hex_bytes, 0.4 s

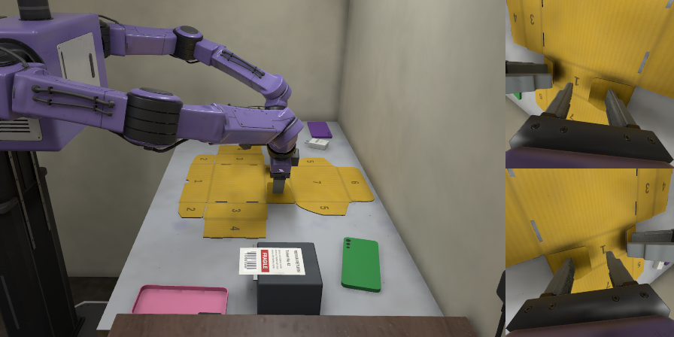R 71 504 995, 0 87 50, 0 -50 87, 59. L 71 504 1113, 0 87 -49, 0 49 87, 60. Base. Camera 548, 0 43 90, 100 -1 0

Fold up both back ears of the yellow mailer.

93F6AA4D198D7F88045FD9559564D66977F98035E5800800800
